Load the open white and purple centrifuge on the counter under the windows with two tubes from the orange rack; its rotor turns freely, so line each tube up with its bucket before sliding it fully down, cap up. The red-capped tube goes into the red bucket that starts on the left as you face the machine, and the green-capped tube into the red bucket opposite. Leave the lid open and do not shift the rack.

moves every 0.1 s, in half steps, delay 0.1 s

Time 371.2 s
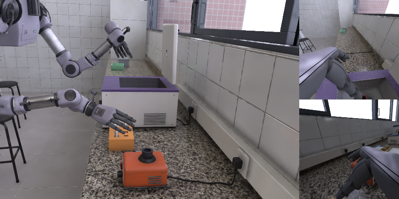C517 R475600492568563537565472429096t515488623i526605624m505606625r484606622l460602603e349574463 L464546639553583517533499406096t515512623i526395624m505394625r484394622l460398603e392561584

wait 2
Lr501511501l500502501
Lr504542494l505524507
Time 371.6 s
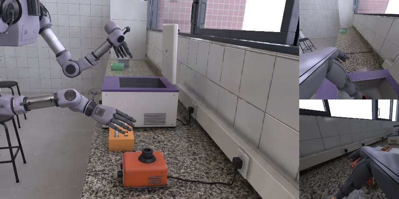C517 R475600492568563537565472429096t515488623i526605624m505606625r484606622l460602603e349574463 L464546639553583517533499406096t515512623i526395624m505394625r484397622l460399604e392561584

Lr505562467l511553495
Lr503548448l512559467
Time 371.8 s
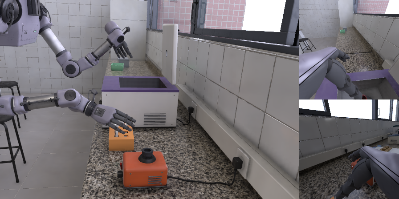C517 R475600492568563537565472429096t515488623i526605624m505606625r484606622l460602603e349574463 L464546639553583517533499406096t515512623i526395624m505394625r488440612l467428609e392561584

Lr501520459l507536454
Lr500503481l501508467
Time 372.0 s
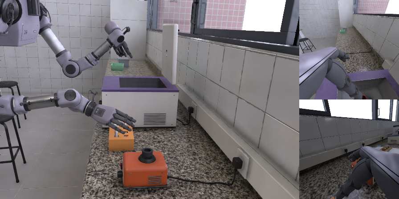C517 R475600492568563537565472429096t515488623i526605624m505606625r484606622l460602603e349574463 L464546639553583517533499406096t515512623i526395624m505394625r489460572l473464569e392561584

Lr500501493l499498486
Lr500500495l500499494
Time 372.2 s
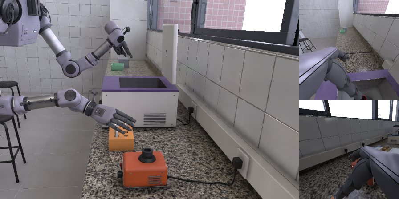C517 R475600492568563537565472429096t515488623i526605624m505606625r484606622l460602603e349574463 L464546639553583517533499406096t515512623i526395624m505394625r489460570l473462563e392561584

B499496498
B498487493
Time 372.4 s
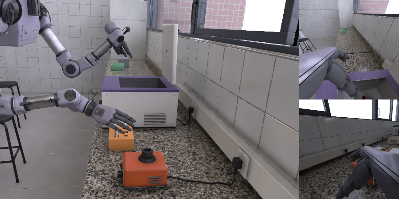C517 R475600491568563537564472429096t515488623i526605624m505606625r484606622l460602603e349574463 L465545638553583517533499406096t515512623i526395624m505394625r489460566l473462560e392561584

B496475485
B493462478
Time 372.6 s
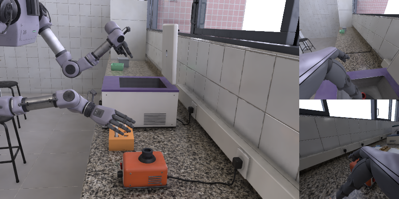C517 R474600482569563535562472427096t515488623i526605624m505606625r484606622l460602603e347574458 L468545628554583516530499405096t515512623i526395624m505394625r489460566l473462560e393561578

B491452472
B489444468
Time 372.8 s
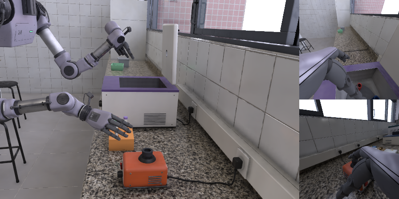C517 R471600465570563532559472424096t515488623i526605624m505606625r484606622l460602603e344574448 L471546612554583514526499403096t515512623i526395624m505394625r489460566l473462560e395561566

B488439465
B488437464
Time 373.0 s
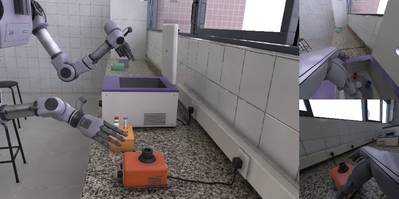C517 R467600444572563528555472421096t515488623i526605624m505606625r484606622l460602603e339574435 L475546591555583511521499402096t515512623i526395624m505394625r489460566l473462560e396561550

B488436463
B488439464
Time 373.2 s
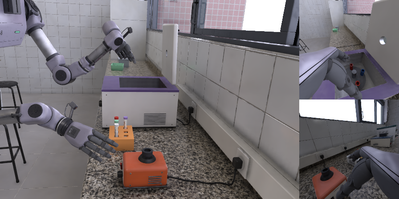C517 R461600423573563524551472418096t515488623i526605624m505606625r484606622l460602603e333574421 L477546569555583508516499401096t515512623i526395624m505394625r489460566l473462560e396561533

B489446468
B491456474
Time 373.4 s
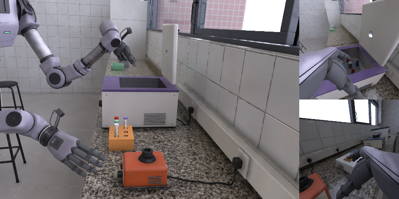C517 R455600406574563521547472416096t515488623i526605624m505606625r484606622l460602603e327574409 L478546552556583505511499401096t515512623i526395624m505394625r489460566l473462560e396561518

B494465480
B496476486
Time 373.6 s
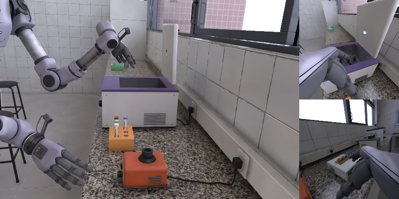C517 R452600396575563519545472415096t515488623i526605624m505606625r484606622l460602603e323574402 L479546541556583504509499400096t515512623i526395624m505394625r489460566l473462560e395561508

B498489493
hold
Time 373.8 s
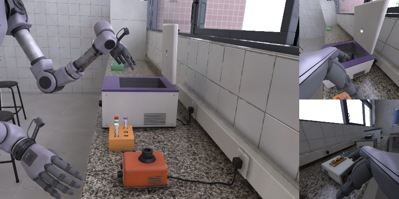C517 R451600394575563518544472415096t515488623i526605624m505606625r484606622l460602603e321574399 L479546538556583503508499400096t515512623i526395624m505394625r489460566l473462560e395561504

hold
hold
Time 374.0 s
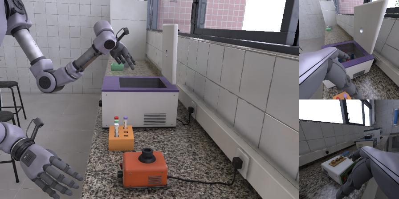C517 R451600395575563518544472415096t515488623i526605624m505606625r484606622l460602603e321574399 L479546539556583503508499400096t515512623i526395624m505394625r489460566l473462560e395561505

hold
hold
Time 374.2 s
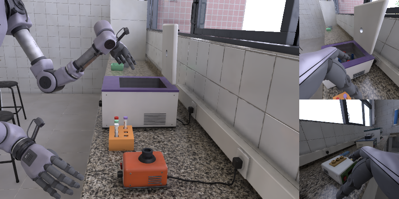C517 R451600395575563518544472415096t515488623i526605624m505606625r484606622l460602603e322574399 L479546539556583503508499400096t515512623i526395624m505394625r489460566l473462560e395561505

hold
L497506499504508502500t500497501i500502501m500503500
L494512499509518503500t500494501i499506501m500506500
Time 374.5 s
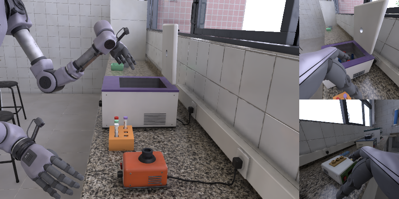C517 R451600395575563518544472415096t515488623i526605624m505606625r484606622l460602603e322574399 L479546539556583503507499400096t515512623i526395624m505394625r489460566l473462560e394562505

L490518499513526506500t500491501i499509501m500509500
L490522499517534508500t500490500i499510500m500510500
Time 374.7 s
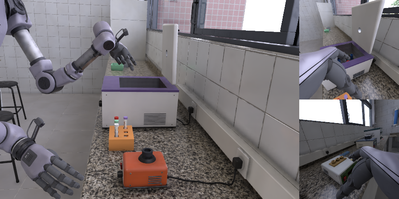C517 R451600395575563518544472415096t515488623i526605624m505606625r484606622l460602603e322574399 L478547539555584502499503400093t515507624i525400626m505398625r489460566l473462560e391564505

L487528499521540510500t500490500i499509500m500511500
L487532499523542509500t500490500i499509500m500511500
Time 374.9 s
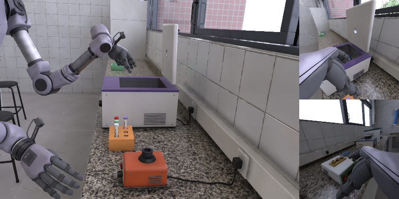C517 R451600395575563518544472415096t515488623i526605624m505606625r484606622l460602603e322574399 L477550538552585501486509401080t515501624i525407626m505405625r489460566l473462560e386566506

L484534498524542511500t500490500i499510500m500510500
L484534498524542511500t500489500i499510500m500510500
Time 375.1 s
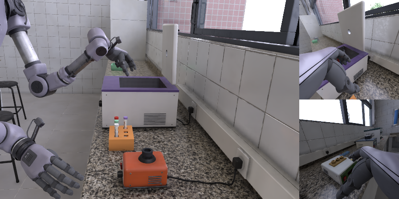C517 R451600395575563518544472415096t515488623i526605624m505606625r484606622l460602603e322574399 L475555538548588500466519408064t515493624i524414626m505414625r489460566l473462560e381569508

L487536499521544510500t500489500i499511500m500511500
L487538499521544510500t500489500i499511500m500511500
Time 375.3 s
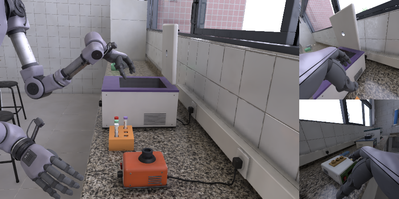C517 R451600394575563518544472415096t515488623i526605624m505606625r484606622l460602603e322574399 L473558538544590500451524416050t515486624i523421626m505421625r489460566l473462560e375571510

L487538499521542510500t500490500i499511500m500511500
L486540497521542510500t500491500i499506500m500505500
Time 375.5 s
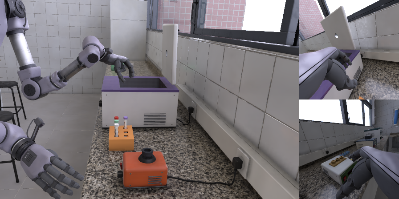C517 R451600395575563518544472415096t515488623i526605624m505606625r484606622l460602603e322574399 L472561538542591501441528425040t515481624i523427626m505426625r489460566l473462560e370573514

L486542497523542509500t500498500i500504500m500504500
L486542497523544509500t500497500
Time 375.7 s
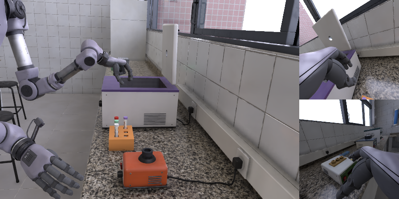C517 R451600394575563518544472415096t515488623i526605624m505606625r484606622l460602603e322574399 L470566538538592502429531437030t515476624i522431626m505430625r489460566l473462560e365574517

L486544497521544510500t500496499i500504499m500504499r500500499
L486546497522544512500t500499500i500501500m500501500r500500499
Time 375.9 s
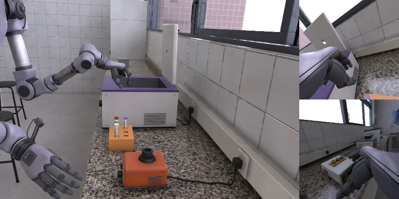C517 R451600394575563518544472415096t515488623i526605624m505606625r484606622l460602603e322574399 L469570537536593504419533452028t515475624i522432626m505432625r489460566l473462560e361575522

L486548497522544512500t499500500r500499500
L486548497521544510500t500501500r500500501
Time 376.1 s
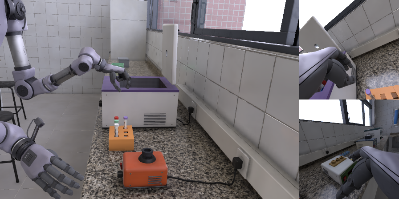C517 R451600395575563518544472415096t515488623i526605624m505606625r484606622l460602603e322574399 L467577537531595507409532474026t515474624i522433626m505433625r489460566l473462560e357575526

L486548497521542510500i500499500
L484552498523542509500
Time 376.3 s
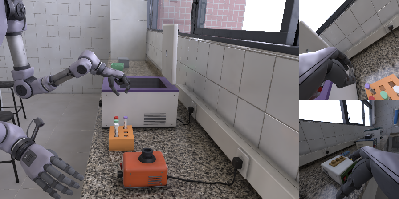C517 R451600395575563518544472415096t515488623i526605624m505606625r484606622l460602603e322574399 L465582537529595510405530491027t515474624i522433626m505433625r489460566l473462560e354575531

L485554496521542510500
L486552497521542510500
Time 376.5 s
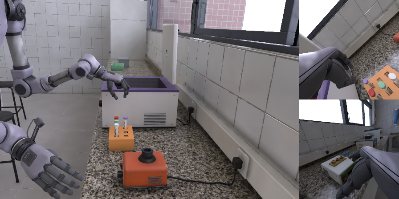C517 R451600395575563518544472415096t515488623i526605624m505606625r484606622l460602603e322574399 L464586537528595513404528504027t515474624i522432626m505433625r489460567l473462560e351575534

L488550496520540508500
L489546498518536509500
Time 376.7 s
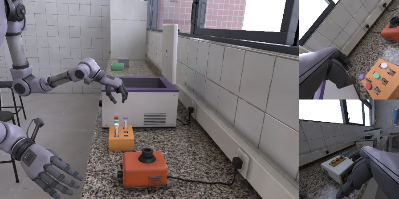C517 R451600395575563518544472415096t515488623i526605624m505606625r484606622l460602603e322574399 L463592536527595516405524521027t515474624i522432626m505433625r489460567l473462560e349574537

L489540498514530507500
L492530498511524505500
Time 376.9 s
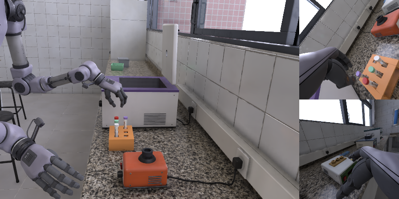C517 R451600395575563518544472415096t515488623i526605624m505606625r484606622l460602603e322574399 L461598536526595519409518536027t515474624i522432626m505433625r489460567l473462560e348574539

L494522499508516504500
L497514499505510504500
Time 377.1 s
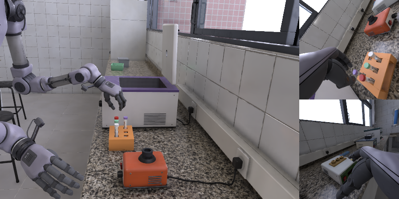C517 R451600395575563518544472415096t515488623i526605624m505606625r484606622l460602603e322574399 L460600536526594521411515543027t515474624i522432626m505433625r489460567l473462560e348573540

hold
hold
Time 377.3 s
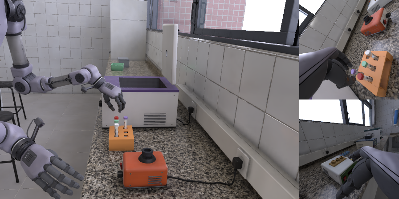C517 R451600395575563518544472415096t515488623i526605624m505606625r484606622l460602603e322574399 L460601536526594521412514545027t515474624i522432626m505433625r489460567l473462560e348573540

L500500500
hold
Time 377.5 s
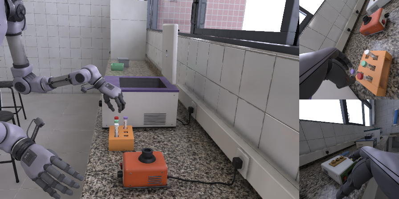C517 R451600395575563518544472415096t515488623i526605624m505606625r484606622l460602603e322574399 L460601536526594521412514545027t515474624i522432626m505433625r489460567l473462560e348573540

hold
L495522503502500499500
L492542506
L493542504
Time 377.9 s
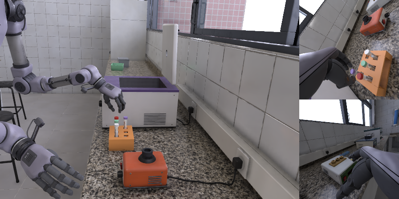C517 R451600395575563518544472415096t515488623i526605624m505606625r484606622l460602603e322574399 L460604537526594522412514545027t515474624i522432626m505433625r489460567l473462560e347573540

L498530501
L500530500
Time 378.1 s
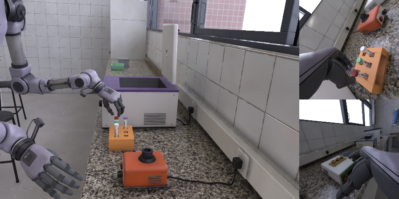C517 R451600395575563518544472415096t515488623i526605624m505606625r484606622l460602603e322574399 L459609537526594522412514545027t515474624i522432626m505433625r489460567l473462560e346574539

L500534500
L500532500
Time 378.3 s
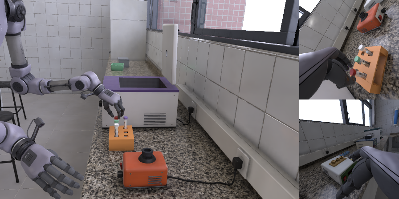C517 R451600395575563518544472415096t515488623i526605624m505606625r484606622l460602603e322574399 L459611537526594522412514545027t515474624i522432626m505433625r489460567l473462560e346574538

L500524500
L500512500
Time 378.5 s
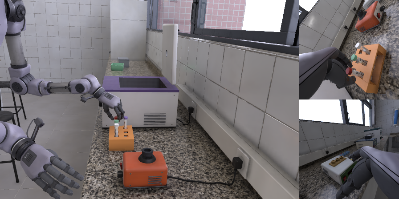C517 R451600395575563518544472415096t515488623i526605624m505606625r484606622l460602603e322574399 L459615537526594522412514545027t515474624i522432626m505433625r489460567l473462560e346574538

hold
L500500500
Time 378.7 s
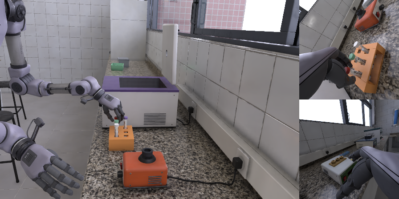C517 R451600395575563518544472415096t515488623i526605624m505606625r484606622l460602603e322574399 L459616537526594522412514545027t515474624i522432626m505433625r489460567l473462560e346574538

hold
Lt500499501i500503500m500502500
Lt500496501i499506500m500505500
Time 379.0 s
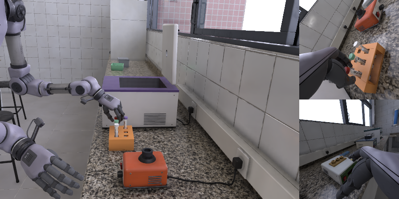C517 R451600395575563518544472415096t515488623i526605624m505606625r484606622l460602603e322574399 L459616537526594522412514545026t515474624i522433626m505433625r489460567l473462560e346574538

Lt500495500i499506500m500505500
Lt500494500i499506500m500505500
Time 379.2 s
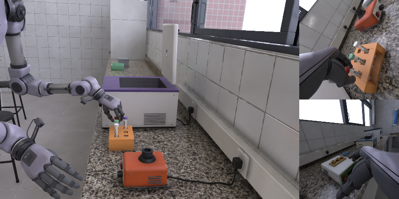C517 R451600395575563518544472415096t515488623i526605624m505606625r484606622l460602603e322574399 L459616537526594522412514545019t515471625i522437626m505437625r489460567l473462560e346574538

Lt500494500i499506500m500505500
Lt500495500i499507500m500505500
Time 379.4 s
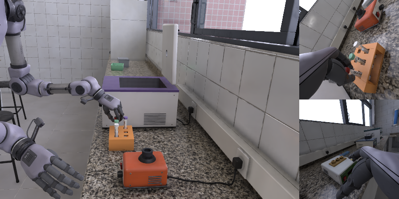C517 R451600395575563518544472415096t515488623i526605624m505606625r484606622l460602603e322574399 L459616537526594522412514545013t515468625i522441626m505440625r489460567l473462560e346574538

Li499507500m500505500
Lt500496499i500503499m500501499r500500499
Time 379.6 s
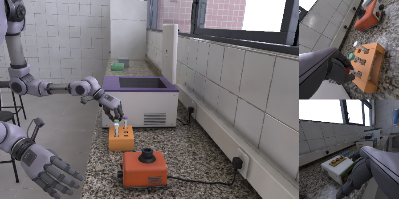C517 R451600395575563518544472415096t515488623i526605624m505606625r484606622l460602603e322574399 L459616537526594522412514545011t515468625i521443627m505442626r489460567l473462560e346574538

Lt501490497i500504498m500502498r500500498l500500498
Lt501488496i500504497m500503498r500500497
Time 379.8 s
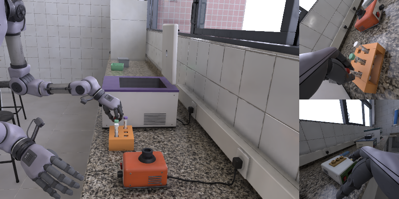C517 R451600395575563518544472415096t515488623i526605624m505606625r484606622l460602603e322574399 L459616537526594522412514545010t515467625i521443626m505441625r489460566l473462559e346574538

Lr500500497l500500497
Lt501491497i500506497r500500497
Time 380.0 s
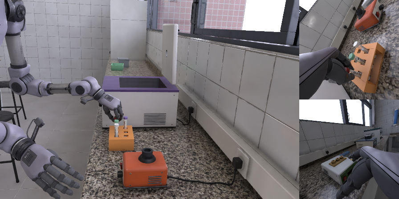C517 R451600395575563518544472415096t515488623i526605624m505606625r484606622l460602603e322574399 L459616537526594522412514545009t515466624i521442626m505441625r489460563l473462557e346574538

Li499506498r500500497l500500498
Lr500500497l500500498
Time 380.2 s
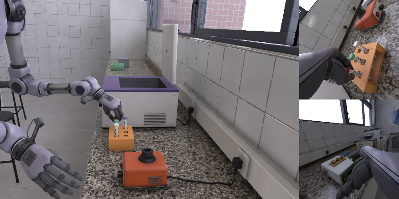C517 R451600395575563518544472415096t515488623i526605624m505606625r484606622l460602603e322574399 L459616537526594522412514545009t515466624i521442625m505441625r489460561l473462556e346574538

hold
L500498500r500499497l500499498
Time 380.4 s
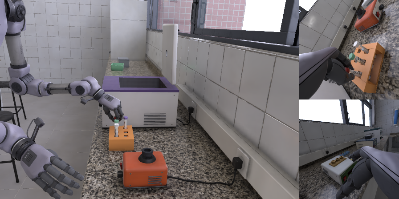C517 R451600395575563518544472415096t515488623i526605624m505606625r484606622l460602603e322574399 L459616537526594522412514545009t515466624i521442626m505441625r489460560l473462555e346574538

L500484500
L500466500r500499498l500499498
